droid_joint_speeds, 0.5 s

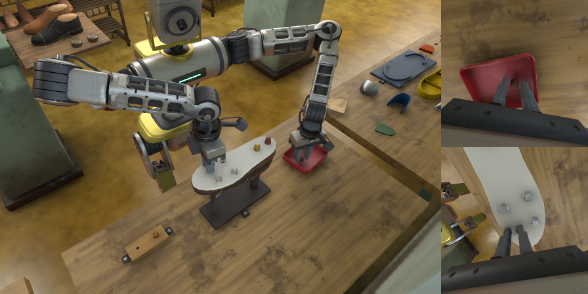R joints 139 28 -122 109 129 -74 161, 377 -101 223, 0 0 -100, 99 -14 0, 16. L joints 107 61 -125 115 -91 69 37, 388 276 25, 0 0 -100, -26 -97 0, 26. Torso joints 407. Base. Camera 820 -358 862, -56 37 -74, 55 83 1

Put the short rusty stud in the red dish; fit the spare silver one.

[-0.01, 0.00, 0.01, 0.00, -0.01, 0.00, -0.03, 0.77, 0.00, 0.00, 0.00, 0.00, 0.00, 0.00, 0.00, 0.76, 0.000, 0.000, 0.000, 0.000]
